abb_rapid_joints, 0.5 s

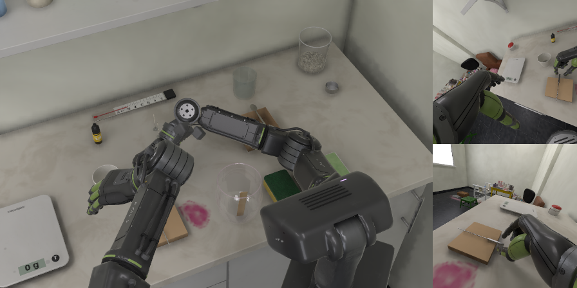R joints 41 53 -27 80 112 -75 -32, 500 -267 941, -17 51 -84, 68 68 27, 9, tips 15 29 125, 15 64 126, 6 43 74, -10 40 66, -22 39 60. L joints 132 9 -91 93 94 -90 84, 423 -60 1195, 0 0 -100, -100 0 0, 96, tips 15 12 123, 21 -106 124, 4 -106 125, -13 -107 122, -28 -104 102. Torso joints 394. Camera 16 501 2148, 25 -61 -75, -93 -37 -1
T_ROB_R: MoveAbsJ [41.4,52.9,-27.4,80.1,112.1,-75.3,-32.1], vmax, fine, tool0;
T_ROB_R: g_MoveTo 9.3;
T_ROB_R: Set_thumb [15.0,29.4,124.6];
T_ROB_R: Set_index [15.4,64.0,125.8];
T_ROB_R: Set_middle [6.5,43.3,74.4];
T_ROB_R: Set_ring [-10.1,39.8,66.4];
T_ROB_R: Set_little [-21.6,39.4,59.9];
T_ROB_L: MoveAbsJ [131.5,8.6,-90.6,93.0,94.5,-89.8,84.4], vmax, fine, tool0;
T_ROB_L: g_MoveTo 96.0;
T_ROB_L: Set_thumb [15.0,11.9,123.1];
T_ROB_L: Set_index [21.1,-105.6,124.2];
T_ROB_L: Set_middle [4.0,-106.2,125.3];
T_ROB_L: Set_ring [-12.6,-106.9,121.5];
T_ROB_L: Set_little [-28.2,-104.3,102.2];
Set_torso [393.7];

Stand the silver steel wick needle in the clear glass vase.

T_ROB_R: MoveAbsJ [39.1,52.0,-28.1,78.3,112.1,-73.8,-35.7], vmax, fine, tool0;
T_ROB_R: g_MoveTo 9.1;
T_ROB_R: Set_thumb [14.8,30.2,123.9];
T_ROB_R: Set_index [15.2,63.4,124.9];
T_ROB_R: Set_middle [6.4,43.3,74.5];
T_ROB_R: Set_ring [-10.1,39.8,66.5];
T_ROB_R: Set_little [-21.4,39.4,60.0];
T_ROB_L: MoveAbsJ [131.3,8.7,-90.6,93.4,94.2,-89.8,84.7], vmax, fine, tool0;
Set_torso [420.7];
